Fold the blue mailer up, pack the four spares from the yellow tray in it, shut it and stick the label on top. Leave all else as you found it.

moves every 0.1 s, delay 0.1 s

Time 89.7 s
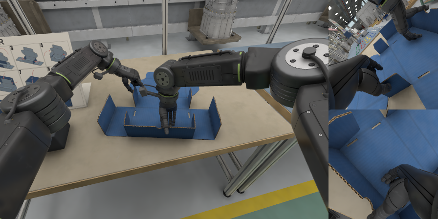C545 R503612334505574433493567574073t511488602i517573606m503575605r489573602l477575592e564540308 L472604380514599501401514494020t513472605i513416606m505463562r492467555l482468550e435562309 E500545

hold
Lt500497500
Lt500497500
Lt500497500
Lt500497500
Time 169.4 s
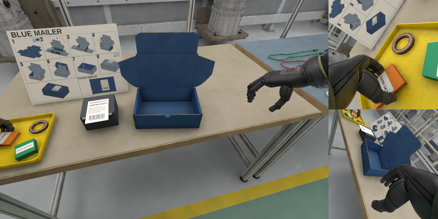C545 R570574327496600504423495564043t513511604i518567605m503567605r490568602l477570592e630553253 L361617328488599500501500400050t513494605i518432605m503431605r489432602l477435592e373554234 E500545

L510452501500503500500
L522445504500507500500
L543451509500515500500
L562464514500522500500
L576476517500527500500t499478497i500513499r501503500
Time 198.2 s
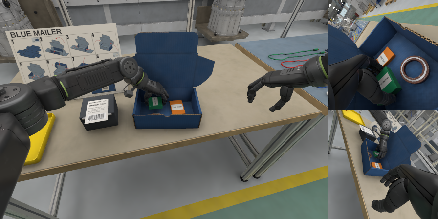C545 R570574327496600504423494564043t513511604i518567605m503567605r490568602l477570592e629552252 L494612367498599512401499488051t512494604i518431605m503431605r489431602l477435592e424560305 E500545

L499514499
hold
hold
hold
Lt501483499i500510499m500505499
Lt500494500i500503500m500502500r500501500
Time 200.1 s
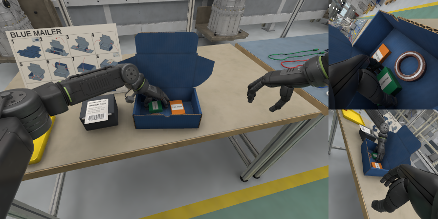C545 R570574327496600504423494564043t513511604i518567605m503567605r490568602l477570592e629552252 L494617367498599512401499488067t512500604i517420605m503422605r489421602l477420590e424563305 E500545

Re500501502 L500453499e498476501
L498440498e498468500
L490435494500499500500
L478438488500498499500
L457455479500495499500
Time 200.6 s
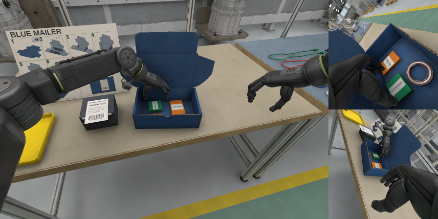C545 R570574327496600504423494564043t513511604i518567605m503567605r490568602l477570592e629552252 L493600367498599512401499488066t513500604i517422605m503422605r489421602l477420590e423554305 E500545

L438474471500493499500e442487468
L424489465499491500500
L418496462499490500500
L417500461499490500500
L417501461499490500500e443504441
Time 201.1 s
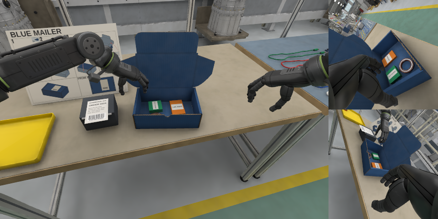C545 R570574327496600504423494564043t513511604i518567605m503567605r490568602l477570592e630552252 L472589357497599513402500479066t513500604i517422605m503422605r489421602l477420590e402549292 E500545

L416502461499490500500
L416502461499489500500
L416504461499488500500
L417505461499486501500
L417507461499485501500
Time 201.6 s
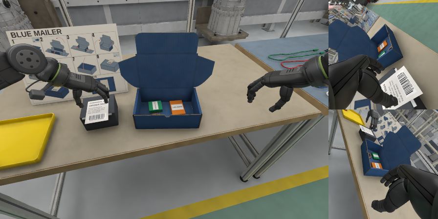C545 R570574327496600504423494564043t513511604i518567605m503567605r490568602l477570592e630552253 L440590343496599512406501465066t513500604i517422605m503422605r489421602l477420590e382552268 E500545

L417507461499484501500
L416508461499483500500
L417508461499483500500
L417508460499483500500
L417508460499483501500e498507446
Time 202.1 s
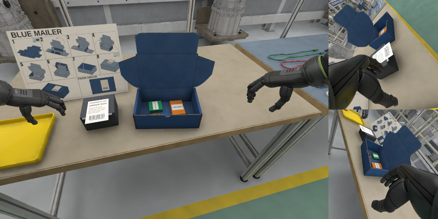C545 R570574327496600504423494564043t513511604i518567605m503567605r490568602l477570592e630552253 L409592329494599511415501447066t513500604i517422605m503422605r489421602l477420590e374555242 E500545

Re500499501 L416508461499483501500e501508452
L417508461499483501500
L417508461500483500500
L419510462500483501500
L430519467500486501500
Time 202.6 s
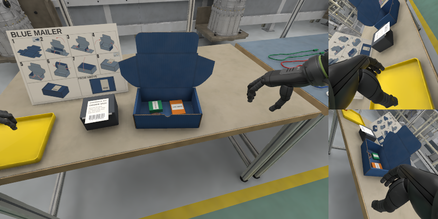C545 R570574327496600504423494564043t513511604i518567605m503567605r490568602l477570592e630552253 L378595315492599509429501429066t513500604i517422605m503422605r489421602l477420590e374557224 E500545

L445527473499489501500
L465525482499493501500
hold
L493507495500498501500
L498502498
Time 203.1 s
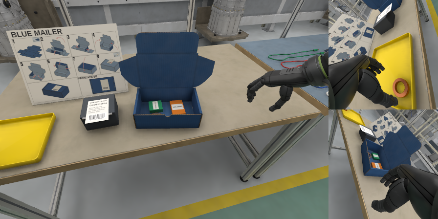C545 R570574328496600504423495564043t513511604i518567605m503567605r490568602l477570592e630552253 L358603305491599507440500420066t513500604i517422605m503422605r489421602l477420590e375558218 E500545

hold
hold
L501510500500509500500r500501500l500501501
L503520500500516500500t500494500i500503500m500502500
L503527500500517500500t500498500i500501500
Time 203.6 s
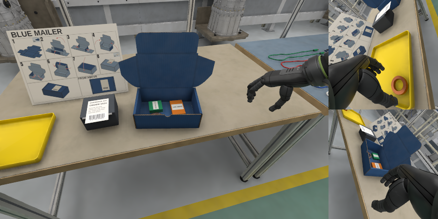C545 R570574328496600504423495564043t513511604i518567605m503567605r490568602l477570592e630552253 L357605305491599507437500422065t513500604i517422605m503422605r489422602l477421590e375558218 E500545

L502527500500512500500t500493500i500504500m500503500
L501526500t500502500i500499500m501500500
L501524499t500502500i500499500m500499500
L501517499500501501500m500499500
hold
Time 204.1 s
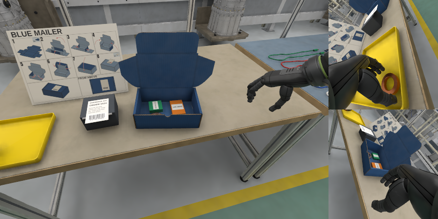C545 R570574327496600504423495564043t513511604i518567605m503567605r490568602l477570592e630552253 L358615305492599509428500431062t513497605i517423605m503423605r489422602l477421590e374558222 E500545

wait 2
L500500499
hold
Lt500498500i500503500m500503500r500502500l500507501
Lt500495500i500506500m500505500r500504500l500509501
Lm500505500r500504500
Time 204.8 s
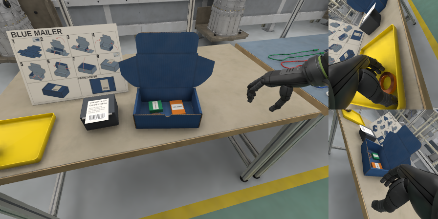C545 R570574327496600504423495564043t513511604i518567605m503567605r490568602l477570592e630552253 L358617305491599509427500431062t513498605i517423605m503424605r489423602l477423591e374558223 E500545

Lt500496500i500506500m500505500r500504500l500506500
Lt500496500i500506500m500505500r500504500l500506500
Lt500496500i500506500m500505500r500505500l500506500
L500500499500500500500t500496500i500505500m500505500r500505500l500506500
Lt500496500i500505500m500505500r500505500l500506500
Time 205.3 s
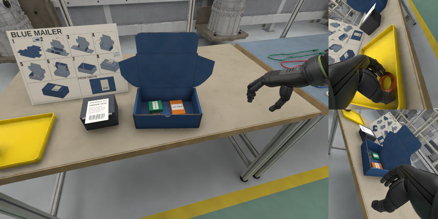C545 R570574327496600504423495564043t513511604i518567605m503567605r490568602l477570592e630552253 L358617305491599509427500431048t513491605i517430605m503432605r489429602l477435591e374558223 E500545

Lt500501500i500505500m500501500r500505500l500506500
Li500505500r500505500l500505500
Lr500506500l500505500
Lt500491499i500502500m500503499r500503500l500494500
Lt501482498i500506500m500505499
